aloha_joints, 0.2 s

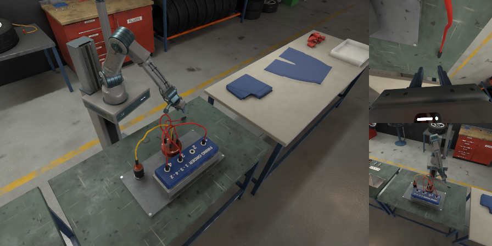R joints 19 31 33 126 27 21 71, 472 157 185, 7 45 -89, -100 -2 -9, 36. Torso joints 569. Base. Camera 1021 -712 1117, -36 60 -71, 84 54 4
[0.338, 0.549, 0.568, 2.193, 0.474, 0.368, 1.230, 0.33, 0.569, 0.000, 0.000, 0.000]

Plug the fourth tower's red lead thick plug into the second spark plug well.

[0.208, 0.613, 0.490, 2.167, 0.499, 0.323, 1.355, 0.33, 0.569, 0.000, 0.000, 0.000]
